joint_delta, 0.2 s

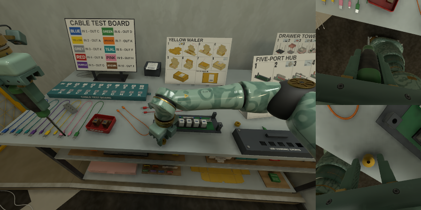R joints 99 13 -102 98 -121 94 8, 444 -6 25, 0 0 -100, 76 -65 0, 34. L joints 146 69 -110 120 162 -128 96, 382 322 264, 0 0 -100, -2 -100 0, 29. Torso joints 275. Base. Camera 176 4 466, 74 4 -68, 5 -100 0

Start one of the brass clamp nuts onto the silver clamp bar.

R493499496498495494504500 L500500500500500500500490 B500500500
